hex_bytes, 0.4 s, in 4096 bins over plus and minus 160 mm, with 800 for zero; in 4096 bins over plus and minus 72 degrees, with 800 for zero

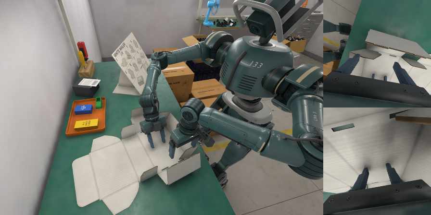R 3 614 447, 23 89 -40, 86 0 51, 50. L 102 535 360, -2 100 -1, -86 -2 -50, 96. Base. Camera 632, 2 66 75, 100 -3 0

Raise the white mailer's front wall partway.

8008008008008008008B37FC9568717F18047FB411800800800
